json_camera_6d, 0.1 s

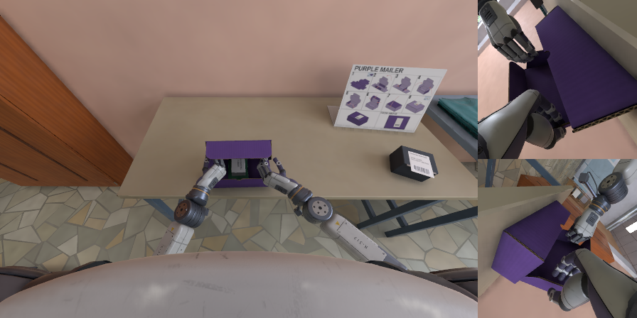R 118 8 598, -6 -83 56, -100 6 -1, 22, tips 15 28 124, 21 65 125, 4 65 125, -13 66 121, -27 68 109. L -106 -10 612, -29 -79 55, -94 33 -3, 0, tips 14 -33 124, 20 -45 123, 4 -49 125, -12 -52 120, -28 -49 109. Base. Head 0 54. Camera 1402, 0 -58 -81
{"right": {"position": [0.118, 0.008, 0.598], "rotation": [0.023, 0.557, 0.830, -0.998, 0.058, -0.012], "gripper": 0.022, "thumb": [0.015, 0.028, 0.124], "index": [0.021, 0.065, 0.125], "middle": [0.004, 0.065, 0.125], "ring": [-0.013, 0.066, 0.121], "little": [-0.027, 0.068, 0.109]}, "left": {"position": [-0.106, -0.010, 0.612], "rotation": [0.157, 0.524, 0.837, -0.944, 0.327, -0.028], "gripper": 0.000, "thumb": [0.014, -0.033, 0.124], "index": [0.020, -0.045, 0.123], "middle": [0.004, -0.049, 0.125], "ring": [-0.012, -0.052, 0.120], "little": [-0.028, -0.049, 0.109]}, "base": [0.000, 0.000, 0.000], "head": [0.000, 0.948]}

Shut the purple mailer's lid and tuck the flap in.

{"right": {"position": [0.131, 0.021, 0.584], "rotation": [0.014, 0.604, 0.797, -0.999, 0.041, -0.014], "gripper": 0.022, "thumb": [0.015, 0.028, 0.124], "index": [0.021, 0.065, 0.125], "middle": [0.003, 0.066, 0.125], "ring": [-0.013, 0.065, 0.121], "little": [-0.028, 0.068, 0.109]}, "left": {"position": [-0.107, -0.010, 0.615], "rotation": [0.163, 0.527, 0.834, -0.944, 0.330, -0.024], "gripper": 0.000, "thumb": [0.020, -0.049, 0.119], "index": [0.020, -0.039, 0.120], "middle": [0.005, -0.044, 0.123], "ring": [-0.012, -0.051, 0.120], "little": [-0.027, -0.047, 0.108]}, "base": [0.000, 0.000, 0.000], "head": [-0.003, 0.947]}
